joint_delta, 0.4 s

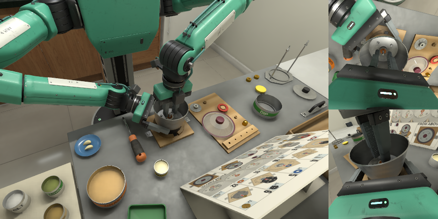R joints 93 38 -121 124 -24 -38 -67, 558 2 51, 63 74 -26, 76 -65 -1, 105. L joints 116 14 -117 96 114 -69 72, 558 2 87, 0 0 -100, -1 100 0, 24. Torso joints 541. Base. Camera 906 -230 550, -58 35 -74, 46 89 6

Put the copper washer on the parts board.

R503498497501504495495491 L486498493502484513507500 B500500500
